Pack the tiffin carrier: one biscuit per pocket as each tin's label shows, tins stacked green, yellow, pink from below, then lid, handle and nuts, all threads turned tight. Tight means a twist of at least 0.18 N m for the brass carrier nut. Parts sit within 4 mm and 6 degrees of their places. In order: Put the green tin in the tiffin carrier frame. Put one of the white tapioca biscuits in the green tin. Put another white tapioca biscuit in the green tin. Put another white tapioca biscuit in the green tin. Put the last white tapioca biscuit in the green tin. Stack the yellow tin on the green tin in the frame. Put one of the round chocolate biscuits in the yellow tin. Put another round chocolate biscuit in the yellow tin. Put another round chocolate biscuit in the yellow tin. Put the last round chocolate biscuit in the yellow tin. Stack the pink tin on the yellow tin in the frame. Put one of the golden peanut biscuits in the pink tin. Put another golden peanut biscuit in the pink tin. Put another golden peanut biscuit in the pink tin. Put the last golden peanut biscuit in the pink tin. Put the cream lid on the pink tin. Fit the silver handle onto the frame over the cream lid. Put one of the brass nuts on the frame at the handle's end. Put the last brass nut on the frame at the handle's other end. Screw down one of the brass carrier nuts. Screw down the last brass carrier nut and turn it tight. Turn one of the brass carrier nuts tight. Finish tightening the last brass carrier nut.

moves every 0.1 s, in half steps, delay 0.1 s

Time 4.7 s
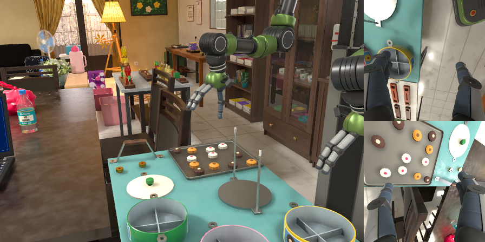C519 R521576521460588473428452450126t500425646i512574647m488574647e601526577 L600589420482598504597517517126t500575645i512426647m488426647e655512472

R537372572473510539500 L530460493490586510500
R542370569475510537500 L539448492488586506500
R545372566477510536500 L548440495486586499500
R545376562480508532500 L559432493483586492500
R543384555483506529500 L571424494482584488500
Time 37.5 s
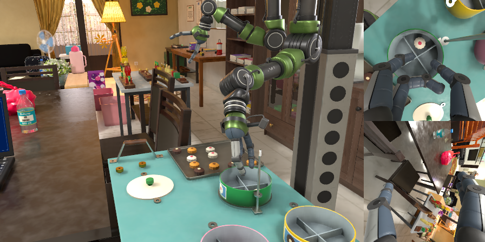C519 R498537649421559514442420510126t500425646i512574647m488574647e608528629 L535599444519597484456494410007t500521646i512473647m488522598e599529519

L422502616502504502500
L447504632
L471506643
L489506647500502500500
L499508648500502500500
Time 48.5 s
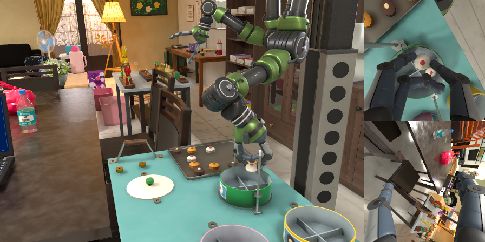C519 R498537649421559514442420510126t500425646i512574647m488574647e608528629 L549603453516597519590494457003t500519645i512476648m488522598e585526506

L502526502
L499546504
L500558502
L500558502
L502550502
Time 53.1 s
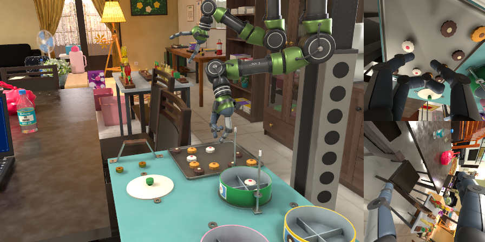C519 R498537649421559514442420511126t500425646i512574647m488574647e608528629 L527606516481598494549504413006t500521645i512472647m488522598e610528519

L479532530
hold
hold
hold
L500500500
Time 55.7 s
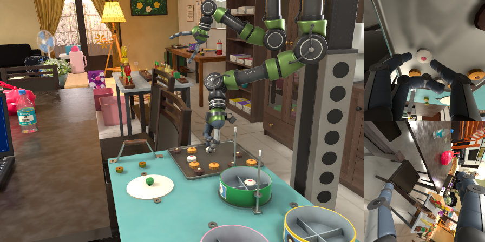C519 R498537649421559514442420511126t500425646i512574647m488574647e608528629 L522618522476597499528506404009t500521645i512468647m488522598e607528519

hold
hold
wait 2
Li500505501
hold
Li500505501
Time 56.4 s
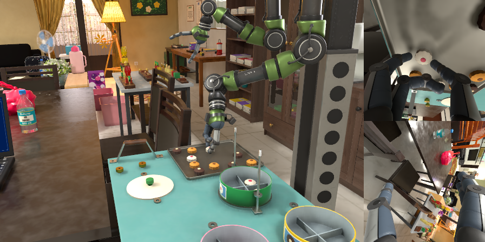C519 R498537649421559514442420511126t500425646i512574647m488574647e608528629 L522618522476597499528506404008t500521645i512470647m488522598e607528519

Li500506500
Li500506500
Li500507499
Li500507499
Li500507499
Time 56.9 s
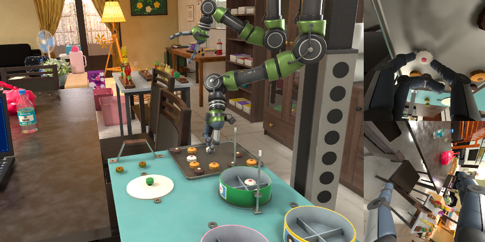C519 R498537649421559514442420511126t500425646i512574647m488574647e608528629 L522618522476597499528506404005t500521646i512476648m488522598e607528519

Lt500499500
Lt500497500
Lt500496499
Lt500495499
Lt500494498
hold
L502496498
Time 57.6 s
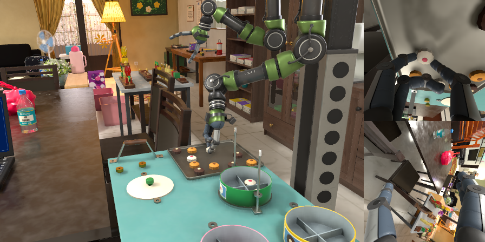C519 R498537649421559514442420511126t500425646i512574647m488574647e608528629 L522618522476597499528506404004t500521646i512477648m488522598e607528519

L502480498
L501458494500496500500
L498434473500490500500
L494414447502482500500
L492408420500476500500
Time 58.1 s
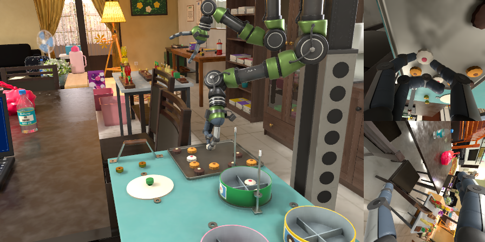C519 R498537649421559514442420511126t500425646i512574647m488574647e608528629 L522612520476597498531506405004t500520645i512477648m488522598e609528519

L490406401500470500500
L489408389500468502500
L488412380500464502500
L492420375498464500500
L495428370498462500500
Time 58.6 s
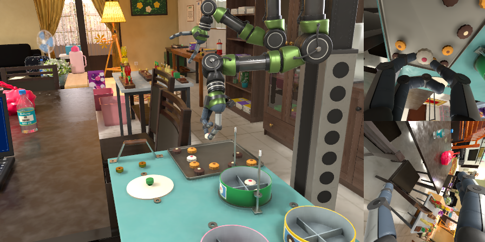C519 R498537649421559514442420511126t500425646i512574647m488574647e608528629 L520595501476597495549507413004t500520645i512477648m488522598e609528521

L504442366498460500500
L509454361498460500500
L520472359498460500500
L531488357498460500500
L542508360498460500500
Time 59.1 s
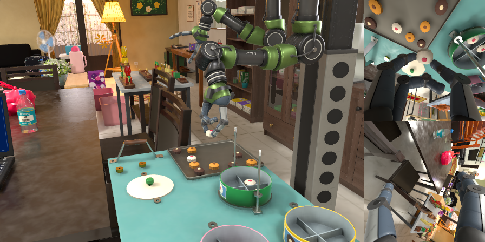C519 R498537649421559514442420511126t500425646i512574647m488574647e608528629 L520585475479597489569507428004t500520645i512477648m488522598e601529521

L548524363498460500500
L555540369498462500500
L556550373498464500500
L556562381498466500500
L551566393498470500500
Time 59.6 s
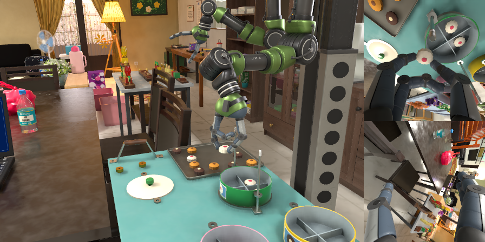C519 R498537649421559514442420510126t500425646i512574647m488574647e608528629 L530591449483597484585507448004t500520645i512477648m488522598e594528516

L541566419498476500500
L529558447500482500500
L517538471
L509520488
hold
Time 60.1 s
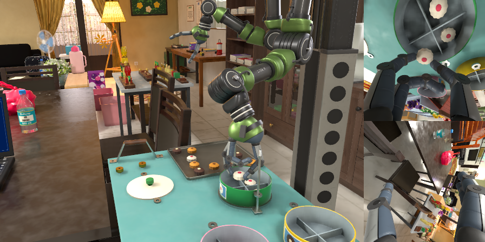C519 R498537649421559514442420510126t500425646i512574647m488574647e608528629 L536602435485597481591507460004t500520645i512477648m488522598e590527510

hold
hold
L500514502
L500530500
L500548500
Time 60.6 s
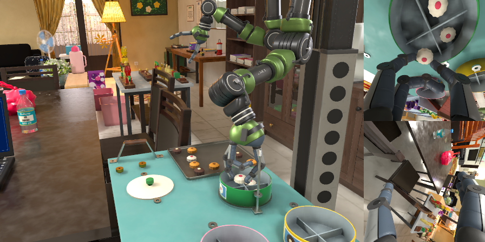C519 R498537649421559514442420510126t500425646i512574647m488574647e608528629 L536604435485597481592506460004t500520645i512477648m488522598e590527510

L500560500
L502558500
L502550500
L503532503
hold
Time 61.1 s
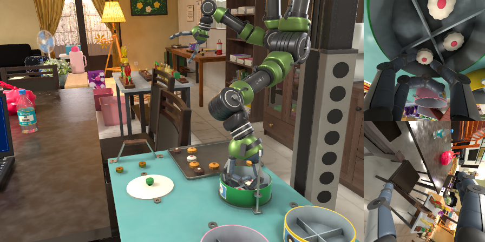C519 R498537649421559514442420510126t500425646i512574647m488574647e608528629 L536614435485597481592506460004t500520645i512477648m488522598e587526507

L502506502
hold
hold
hold
Lt500501500i500495500
Li500494500
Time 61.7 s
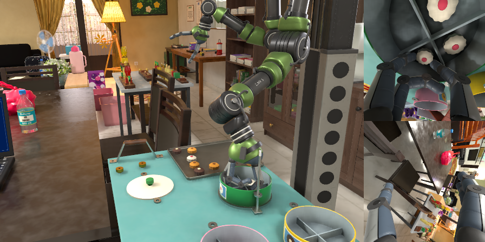C519 R498537649421559514442420510126t500425646i512574647m488574647e608528629 L536615435485597481592506460004t500520645i512476648m488522598e587526507

Lt500502501i500494500
L502498500i500495500
L502498500t500500501
Lt500499500i500498501
Lt500499499i500501501
Li500503501
Li500505500
hold
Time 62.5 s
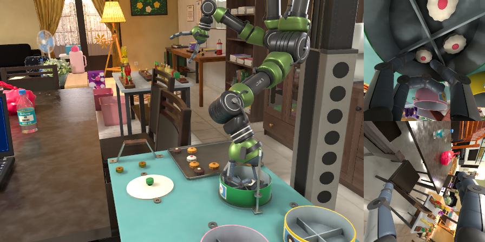C519 R498537649421559514442420510126t500425646i512574647m488574647e608528629 L536615435485597481592506460006t500520645i512473649m488522598e587526507

Li500501499
Li500498499
Li500497499
Li500498499
L502494500
L502478500
L502458500
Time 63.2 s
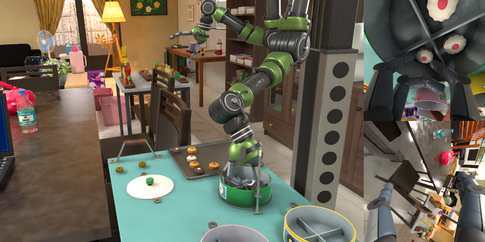C519 R498537649421559514442420510126t500425646i512574647m488574647e608528629 L536615435485597481592506460006t500520645i512473647m488522598e587526507

L502434502500502500500
L500416508500508500500
L492412525500520500500
L482418545500534500500
L473438564500544500500
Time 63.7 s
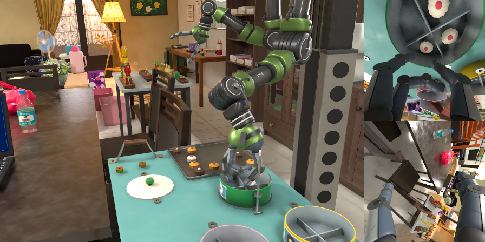C519 R498537649421559514442420510126t500425646i512574647m488574647e608528629 L535602437484597482589506455006t500520645i512473647m488522598e592528512

L468454577500550500500
L465468580500552500500
L465478582500554500500
L468484579500554502500
L466488576500554502500
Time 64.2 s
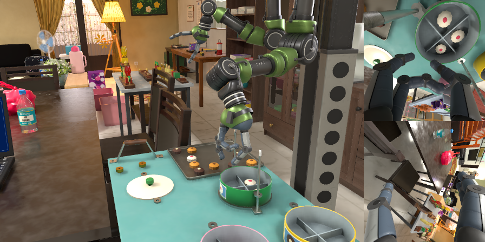C519 R498537649421559514442420511126t500425646i512574647m488574647e608528629 L529594451480597488570506429006t500521645i512473647m488522598e599529519

L468492577500552502500
L469494575500552500500
L469496575500552500500
L469498573500552500500
L467500572502552502500
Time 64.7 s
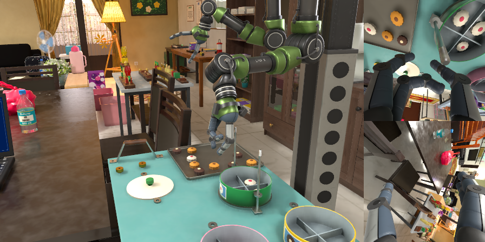C519 R498537649421559514442420510126t500425646i512574647m488574647e608528629 L523593464477597494545506411006t500521645i512473647m488522598e604528522

L469500573502554502500
L469504573502554500500
L469506573500554500500
L467510572500552500500
L467514572500552500500
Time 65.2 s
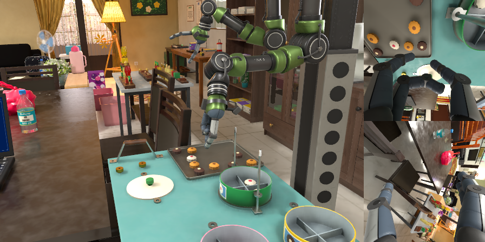C519 R498537649421559514442420511126t500425646i512574647m488574647e608528629 L515594479477597504508506400006t500521645i512473647m488522598e608528523

L467520572502552502500
L467524572502552502500
L469532575502554502500
L469540575500554500500
L469550571500552500500
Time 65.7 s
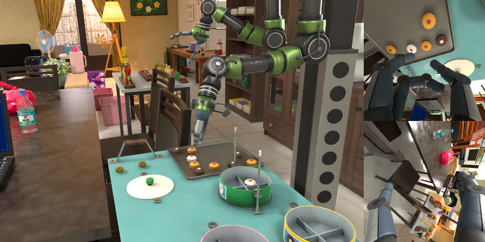C519 R498537649421559514442420511126t500425646i512574647m488574647e608528629 L509598493479597512473506404006t500521645i512473647m488522598e608528522

L471558565500548500500
L479558548502540500500
L487552532502532502500
L494536515
hold
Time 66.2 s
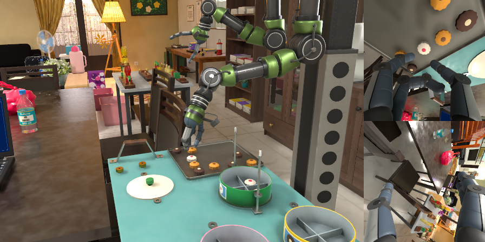C519 R498537649421559514442420511126t500425646i512574647m488574647e608528629 L504609504484597517447506415006t500521645i512473647m488522598e604529521

hold
L502502500
L502500500500500500500
hold
Li500495500
hold
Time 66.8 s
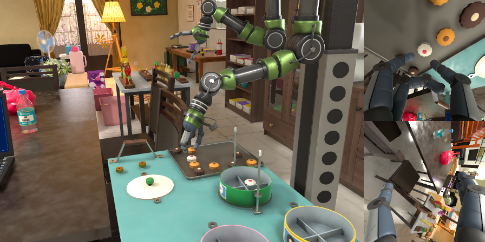C519 R498537649421559514442420511126t500425646i512574647m488574647e608528629 L503611504484597518445506417006t500521645i512472647m488522598e604529521

hold
hold
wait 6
L500510500
L500522498
L500534498
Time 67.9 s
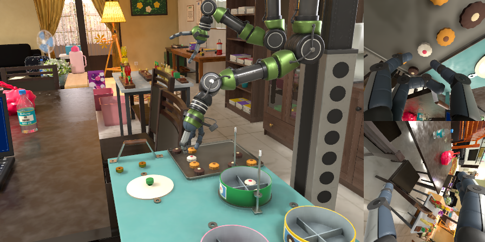C519 R498537649421559514442420511126t500425646i512574647m488574647e608528629 L503612504484597518445506417008t500521645i512468647m488522598e603529521

L500538498
L504532501
L505524503
hold
hold
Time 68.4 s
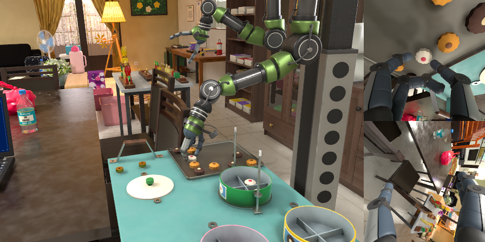C519 R498537649421559514442420511126t500425646i512574647m488574647e608528629 L504618504484597518445506417008t500521645i512468647m488522598e601529521

L503502503
hold
hold
hold
Li500507500
Li500505501
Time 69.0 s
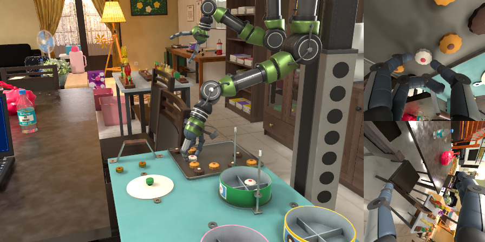C519 R498537649421559514442420511126t500425646i512574647m488574647e608528629 L504618505484597518445506417008t500521645i512468647m488522598e601529521

Li500505500
Li500506500
Li500506500
Li500506500
Li500507499
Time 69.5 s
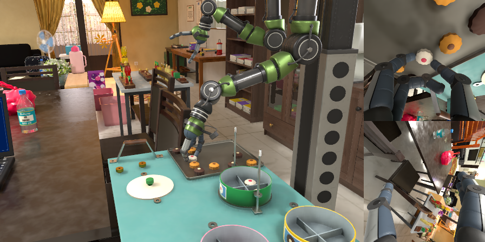C519 R498537649421559514442420511126t500425646i512574647m488574647e608528629 L504618505484597518445506417005t500521645i512475648m488522598e601529521

Lt500499501
Lt500498501
Lt500496500
Lt500495499
Lt500494498
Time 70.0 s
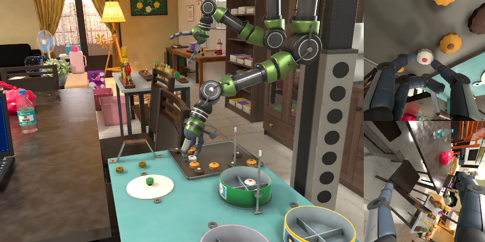C519 R498537649421559514442420511126t500425646i512574647m488574647e608528629 L504618505483597518445506417005t500521646i512477648m488522598e601529521

Lt500494497
Lt500495497
L502496500
L502480498
L502460492
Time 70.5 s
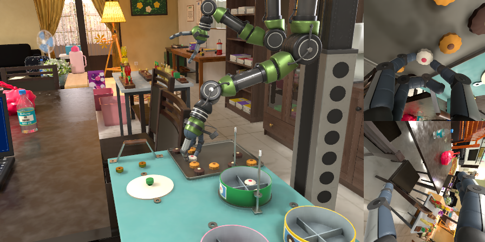C519 R498537649421559514442420511126t500425646i512574647m488574647e608528629 L504618505484597518445506417004t500520645i512476648m488522598e602529521

L503440468500498500500
L506430440500496500500
L511432408500494500500
L514440384500492500500
L518450369500490500500
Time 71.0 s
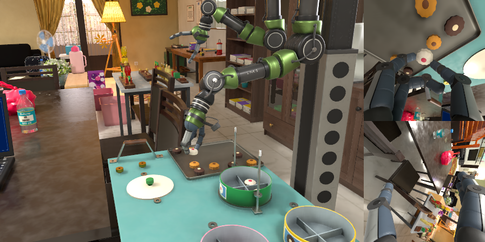C519 R498537649421559514442420511126t500425646i512574647m488574647e608528629 L505606493483597518447506415004t500520644i512476648m488522598e604529521

L521460361500490500500
L528468359498490500500
L536474359498490500500
L548480361498488500500
L561486366498488500500
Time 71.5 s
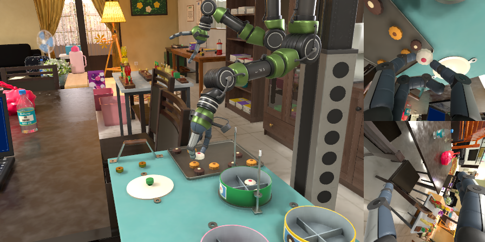C519 R498537649421559514442420510126t500425646i512574647m488574647e608528629 L510600467482597517453506412004t500520644i512476648m488522598e600529520

L576488384498490500500
L587488407498490500500
L592492447500492500500
L588500483500492500500
L569514503
